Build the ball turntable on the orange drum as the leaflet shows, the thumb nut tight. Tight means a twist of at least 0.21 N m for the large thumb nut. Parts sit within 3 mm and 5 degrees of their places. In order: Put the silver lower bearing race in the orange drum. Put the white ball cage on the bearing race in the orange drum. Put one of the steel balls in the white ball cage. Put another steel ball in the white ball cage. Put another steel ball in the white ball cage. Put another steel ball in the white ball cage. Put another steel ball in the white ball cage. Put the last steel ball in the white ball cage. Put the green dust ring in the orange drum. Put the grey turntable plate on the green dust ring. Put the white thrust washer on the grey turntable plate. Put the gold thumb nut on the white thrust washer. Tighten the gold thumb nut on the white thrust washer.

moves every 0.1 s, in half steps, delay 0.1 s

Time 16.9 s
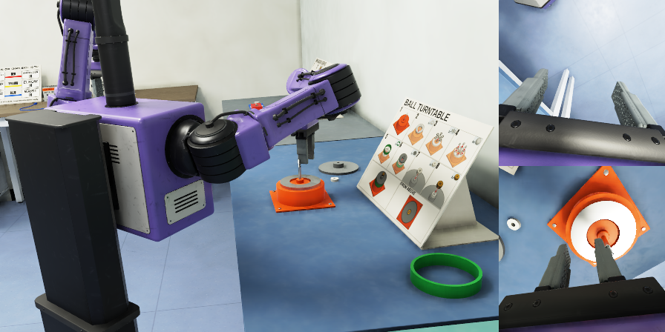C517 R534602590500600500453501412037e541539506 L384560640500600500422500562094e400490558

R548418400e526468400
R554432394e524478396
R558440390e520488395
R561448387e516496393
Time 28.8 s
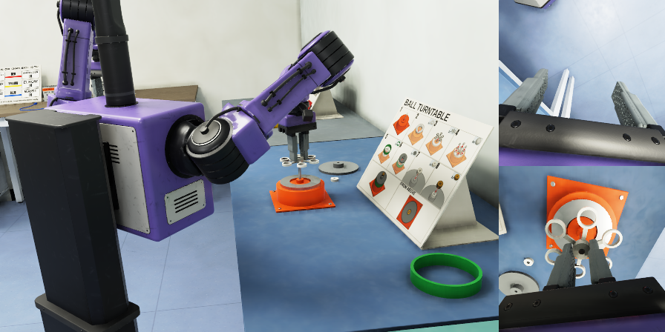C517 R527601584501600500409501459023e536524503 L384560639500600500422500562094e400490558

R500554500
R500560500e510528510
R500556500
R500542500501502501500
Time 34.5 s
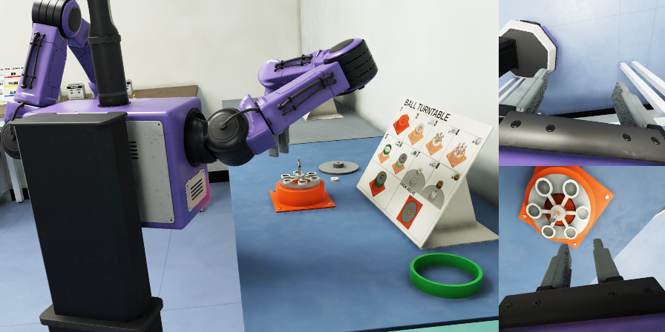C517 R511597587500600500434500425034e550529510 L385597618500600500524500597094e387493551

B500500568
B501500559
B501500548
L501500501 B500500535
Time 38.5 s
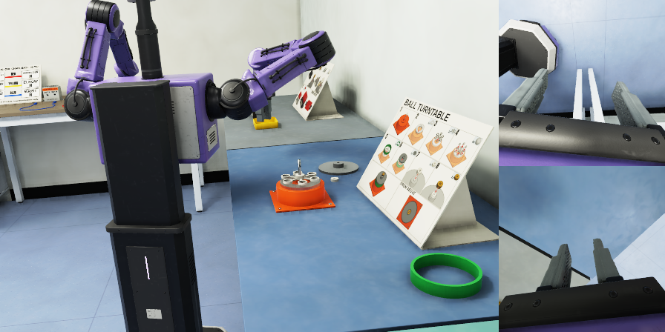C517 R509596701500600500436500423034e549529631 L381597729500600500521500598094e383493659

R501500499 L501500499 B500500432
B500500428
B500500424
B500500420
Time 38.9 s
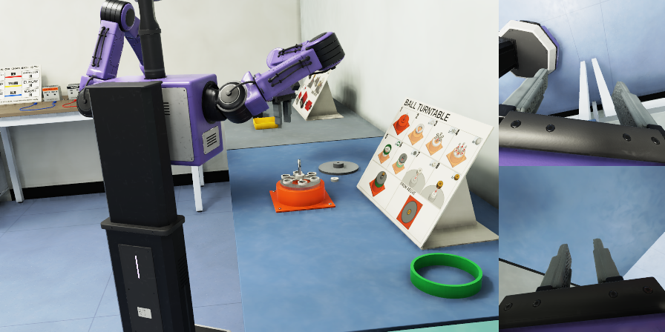C517 R525596683500600500423500437034e551529607 L406597734500600500540500592094e394493665

B500500417
B500500414
R500500497 L500498500 B500500412
B500500410
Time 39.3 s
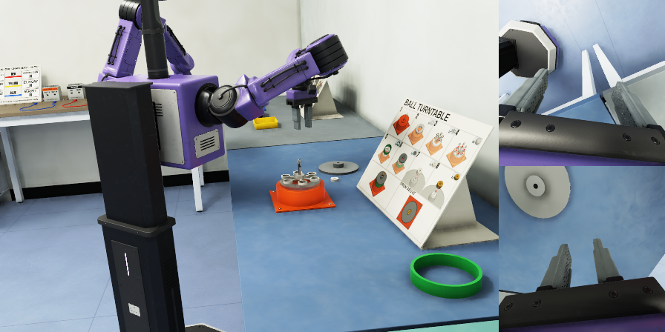C517 R540596657500600500410500456034e548529578 L436597735500600500560500580094e408493670

B500500409
L501500499 B500500407
B500500407
B500500407
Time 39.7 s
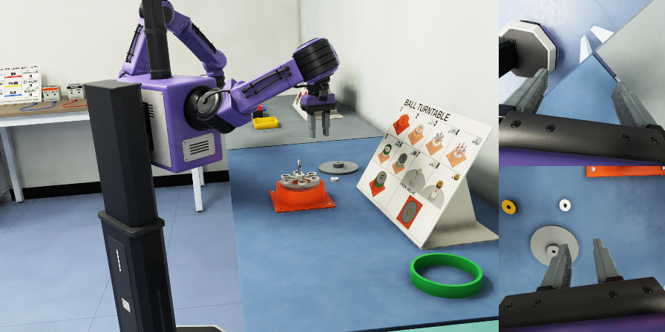C517 R549597625500600500402500481034e536529547 L468596727500600500578500562094e424493672

B499500407
B499500408
B500500409
B500500412
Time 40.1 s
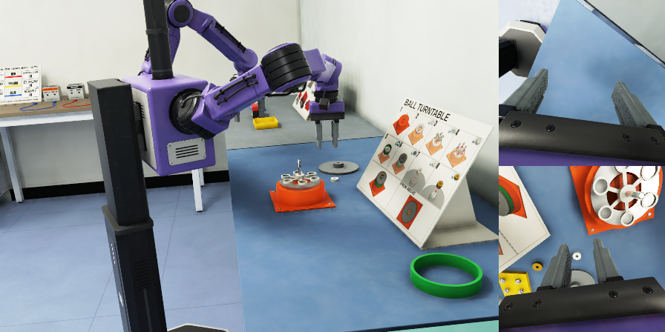C517 R549597592500600500400500506034e517529519 L496597711500600500592500540094e440493669

B500500414
B500500417
B500500419
L499500501 B500500423
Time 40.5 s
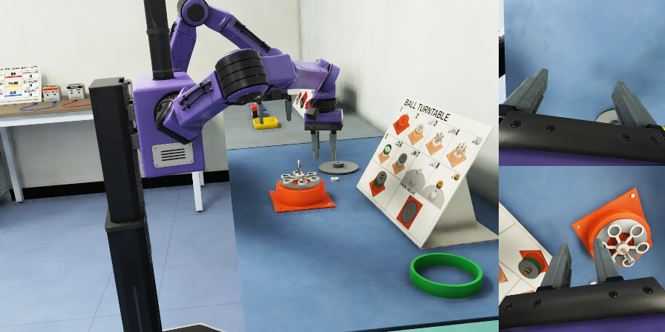C517 R542597562500600500405500530034e493529499 L519597691500600500599500517094e455493663

B500500427
B500500432
B500500436
R500498503 B500500441
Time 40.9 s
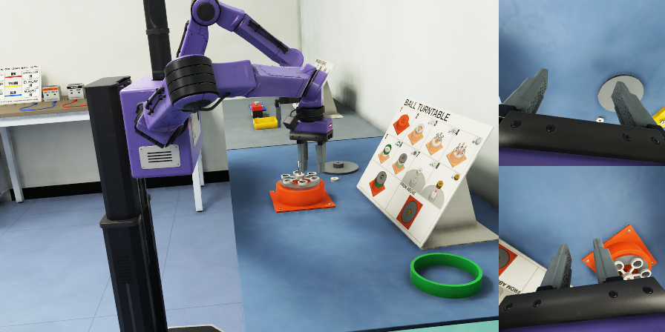C517 R530597539500600500412500548034e469529487 L534597670500600500600500497094e466493655

B500500447
L499500501 B500500453
R501500501 B500500458
B500500463
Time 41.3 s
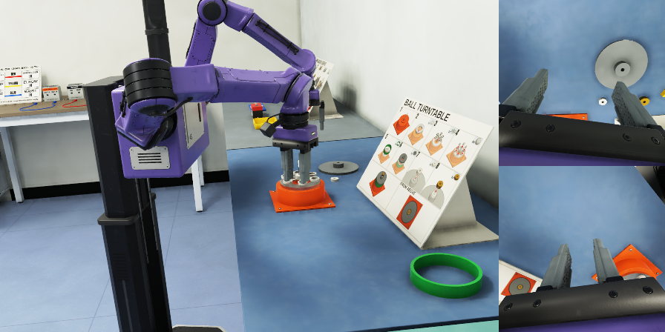C517 R519596524500600500420500560034e451529481 L541597653500600500598500483094e472493648

B500500470
B500500477
L500500503 B500500483
R502500504 L499500504500498500500 B500500489
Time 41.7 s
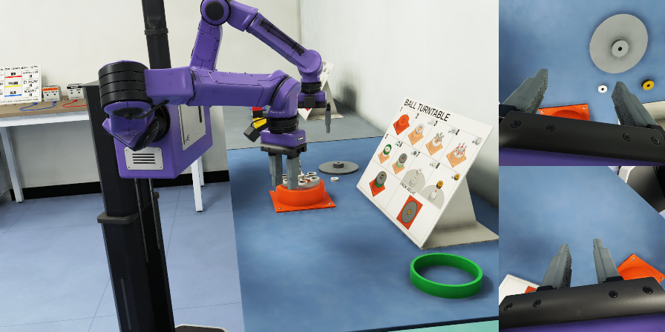C517 R512596517500600500425500567034e439529479 L545597643500600500597500475094e476493643

B501500496
B510500500
L501500501 B526500501
B542500501
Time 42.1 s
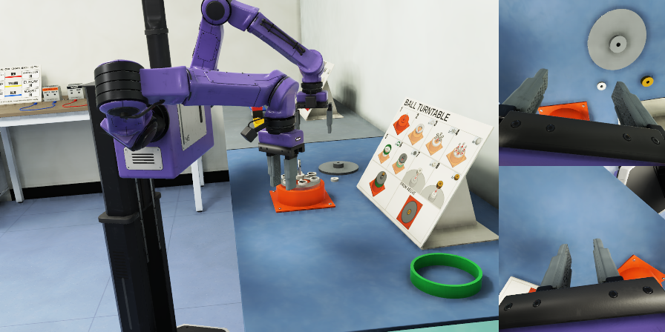C517 R513596516500600500426500568034e438529479 L546596642501600500597499474094e477493642

R513506495 B552500502
B555500502
B551500502
B540500501
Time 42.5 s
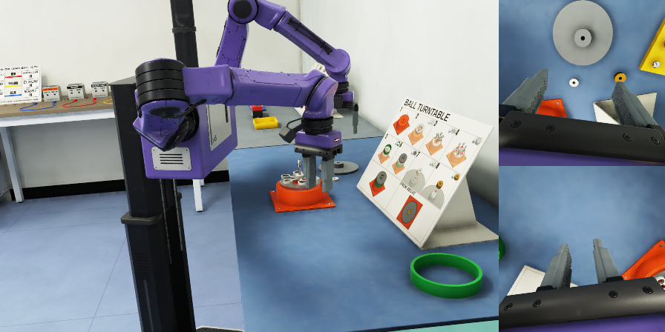C517 R534597510499600500426499567034e457529474 L568597636500600500597500475094e495493637

B523500501
hold
hold
hold
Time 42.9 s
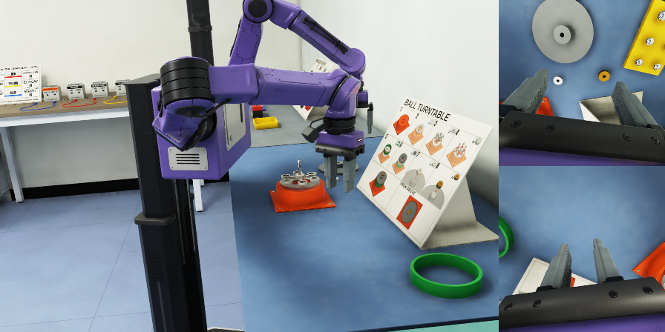C517 R543597508499600500426499567034e468529471 L575597635500600500597500475094e506493635

hold
R504502498
hold
hold
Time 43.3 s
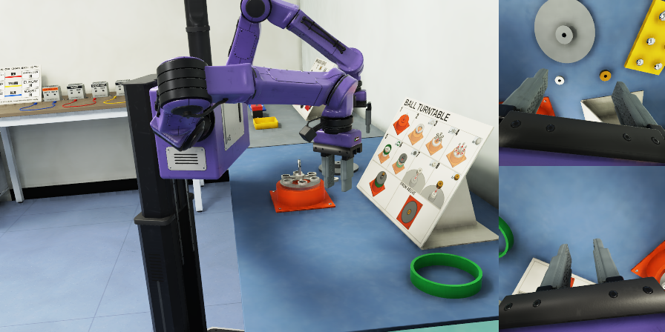C517 R542597508500600500426500567034e468529471 L575597635500600500597500475094e506493635

hold
hold
hold
L503498500
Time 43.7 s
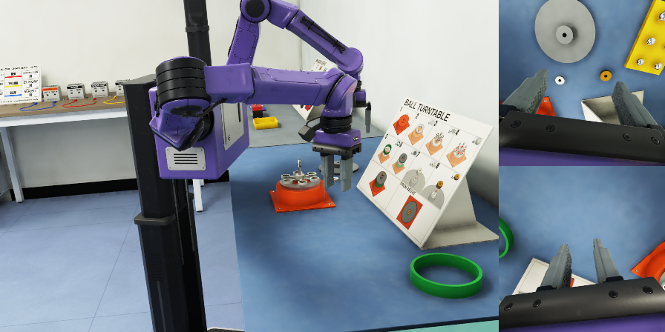C517 R541596509500600500426500567034e468529471 L575596635500600500597500475094e506493635

L510484504
L523468511500500500494
L557468524
L590484533500500500474
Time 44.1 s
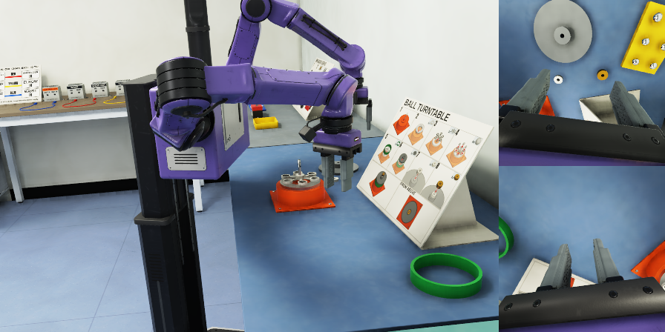C517 R542596508500600500426500567034e468529471 L577593636500600500597500475088e506493635

L614516534
L621546529500500500473e612556513
L614574520
L602590511501500499496
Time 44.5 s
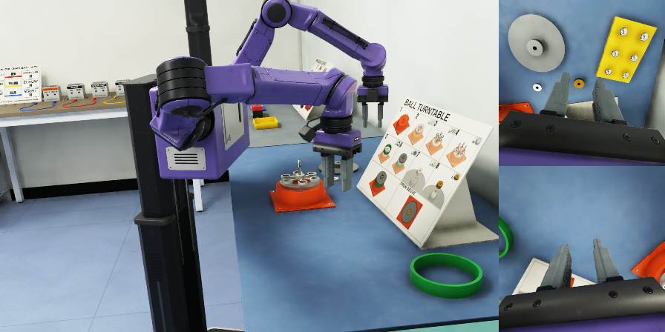C517 R542596509500600500426500567034e467529471 L596596641499600500597501475035e520499639

L585602503500500497500
L569606500
L547594497
L527574498
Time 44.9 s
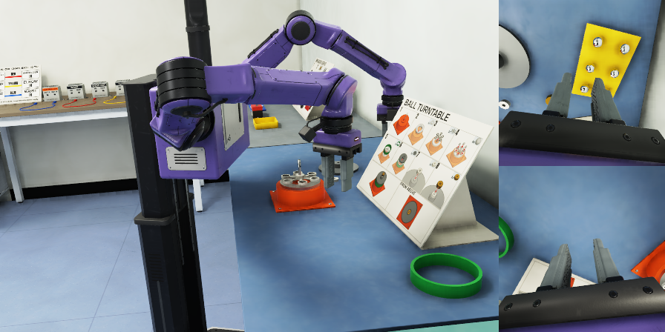C517 R542596508500600500426500567034e467529471 L610613642499600500597501475031e538513641

L511542497
hold
L500504497
hold
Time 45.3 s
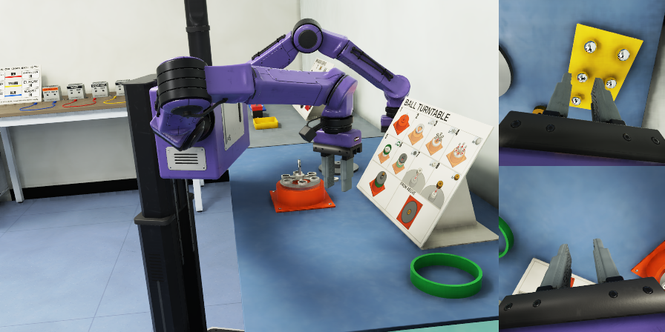C517 R542596509500600500426500567034e468529471 L613621642500600500597500475031e543519641

hold
L501514501
L503526500e508518491
L501536499e512522490
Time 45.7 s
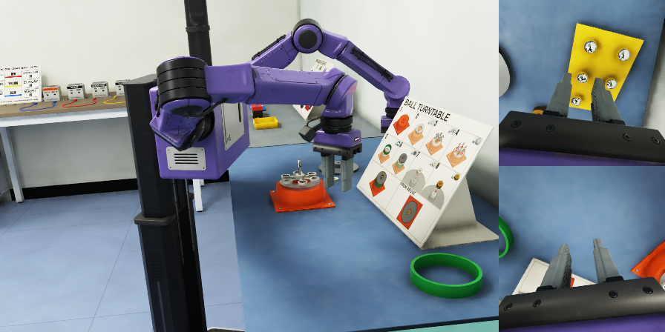C517 R542596509500600500426500567034e468529471 L613622642500600500597500475031e543519641

L501534499
L500524500
hold
hold
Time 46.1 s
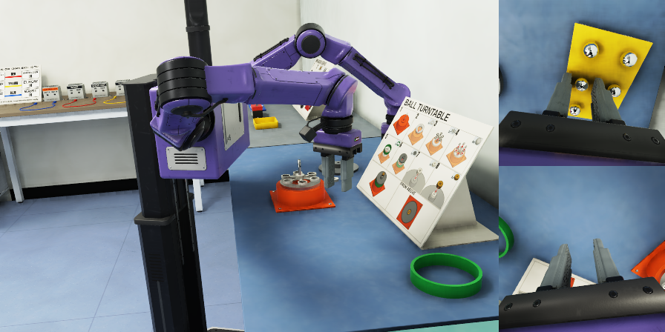C517 R542596508500600500426500567034e468529471 L613627642500600500597500475031e545523639

hold
L500498500500500500469
hold
L500500500
hold
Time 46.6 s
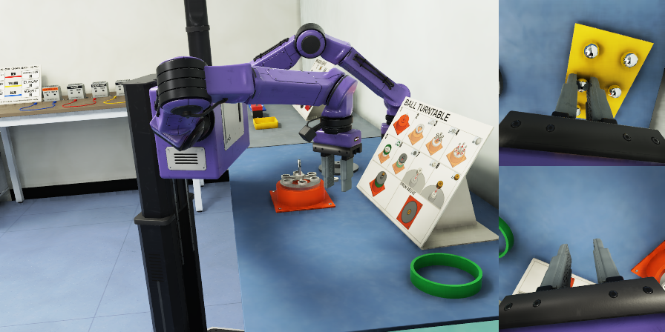C517 R542596508500600500426500567034e468529471 L613627642500600500597500475017e545523639

L500494500
L500480500
L500468500
L499462501
